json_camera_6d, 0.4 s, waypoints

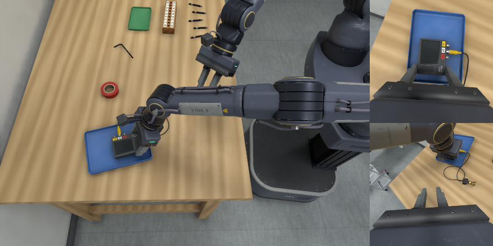R 56 -94 750, -37 84 41, -74 -53 42, 24. L -153 60 812, -43 52 74, -27 -85 44, 69. Camera 775, 3 -46 -89
{"right": {"position": [0.056, -0.094, 0.750], "rotation": [-0.565, 0.145, -0.812, -0.738, -0.529, 0.419], "gripper": 0.024}, "left": {"position": [-0.153, 0.060, 0.812], "rotation": [-0.859, 0.008, -0.512, -0.272, -0.855, 0.442], "gripper": 0.069}}

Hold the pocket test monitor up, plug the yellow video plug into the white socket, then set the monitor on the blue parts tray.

{"right": {"position": [0.056, -0.095, 0.750], "rotation": [-0.565, 0.146, -0.812, -0.738, -0.529, 0.419], "gripper": 0.024}, "left": {"position": [-0.153, 0.060, 0.812], "rotation": [-0.859, 0.009, -0.511, -0.272, -0.855, 0.442], "gripper": 0.085}}
